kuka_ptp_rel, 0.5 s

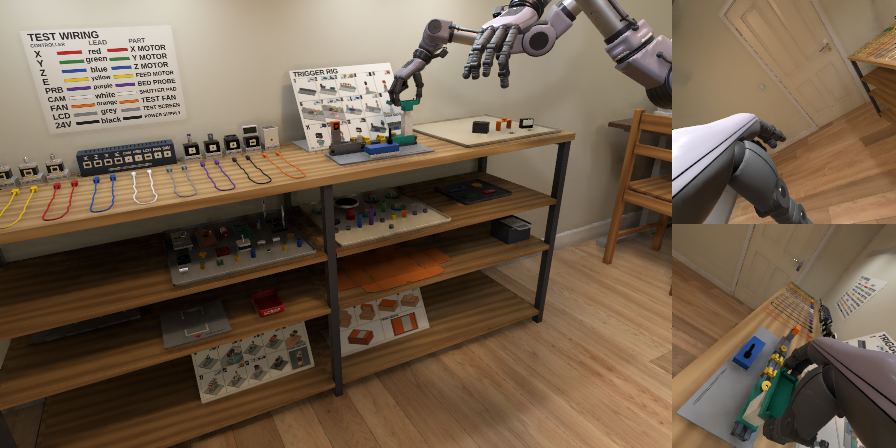R joints 37 9 65 30 -72 -35, 655 -292 1008, -1 3 -100, 86 51 0, 61, tips 15 10 124, 24 86 126, 5 86 125, -12 42 56, -28 40 51. L joints 10 16 130 155 106 -143, 472 334 1141, 12 23 -97, -62 -74 -25, 96, tips 15 12 123, 26 -105 124, 5 -106 125, -16 -106 122, -40 -102 103. Torso joints 701. Base. Camera 586 1286 1236, 19 -90 -39, -98 -19 -5

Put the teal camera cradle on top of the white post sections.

R: PTP_REL {A1 0.07, A2 -0.14, A3 -2.21, A4 0.22, A5 1.88, A6 -1.09}
R: GRIP(46.6)
R: SET_thumb({thumb_x -2.5, thumb_y -24.6, thumb_z 5.8})
R: SET_index({index_x 0.5, index_y 11.9, index_z 0.6})
R: SET_middle({middle_x 0.0, middle_y 11.7, middle_z 2.5})
